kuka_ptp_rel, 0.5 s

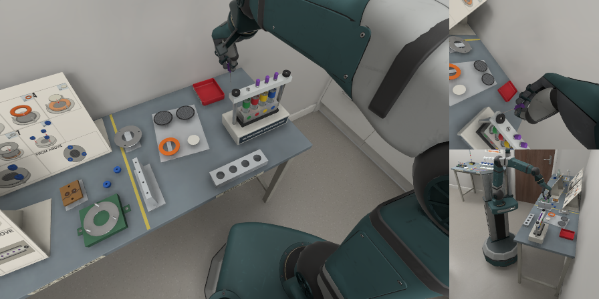R joints -35 2 99 42 -17, 483 297 1112, 13 -13 -98, 66 75 -1, 6, tips 14 35 124, 24 56 125, 6 57 125. Torso joints 525. Base. Camera 7 190 1462, 51 13 -85, 25 -97 0

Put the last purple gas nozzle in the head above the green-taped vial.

PTP_REL {A1 7.28, A2 1.62, A3 0.37, A4 -2.26, A5 -0.06}
GRIP(0.0)
